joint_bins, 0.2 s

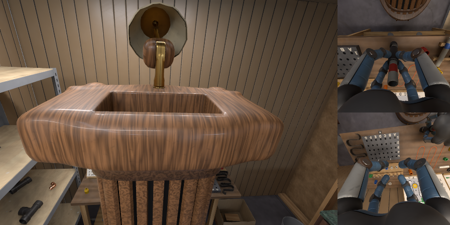R joints 79 63 -99 128 63 -99 9, 500 -341 359, 0 0 -100, 77 64 0, 46, tips 0 -33 179, 32 0 179, 0 32 179, -32 0 179. L joints 14 48 -108 98 45 -83 50, 400 -129 127, 0 0 -100, -71 71 1, 24, tips 0 21 178, 23 0 178, 1 -23 178, -21 -1 178. Torso joints 677. Base. Camera -524 14 1127, 92 -10 -39, -8 -100 5

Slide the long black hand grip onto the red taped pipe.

128 128 128 128 128 128 128 60 128 128 128 128 128 128 128 128 128 128 128 128 127 125 127 121 126 133 126 12 128 128 128 128 128 128 128 128 128 128 128 128 128 128 128 128
